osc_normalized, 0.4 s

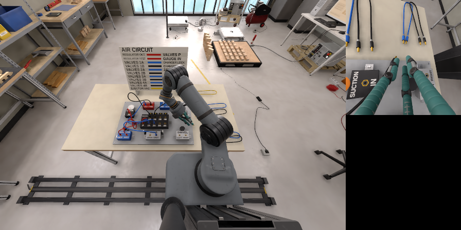R 440 33 61, -25 -61 -75, -61 -50 61, 25. Base. Head 0 57. Camera 10 169 841, 54 0 -84, 0 -100 0

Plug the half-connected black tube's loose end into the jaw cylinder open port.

[0.100, -0.066, -0.102, 0.001, 0.003, 0.059, 0.62, 0.000, 0.000, 0.000, 0.000, 0.000]
